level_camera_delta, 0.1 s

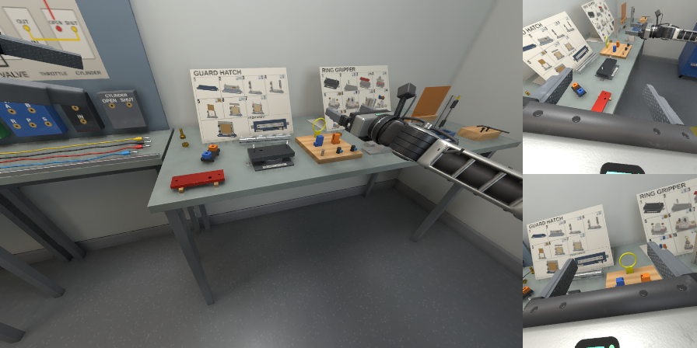R 256 144 532, -28 -5 96, 96 0 28, 110. L -262 28 275, 75 28 60, 54 28 -80, 110. Base. Head -10 35. Camera 325, 0 58 82, 100 0 0

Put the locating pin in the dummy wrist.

R498501500498500500460
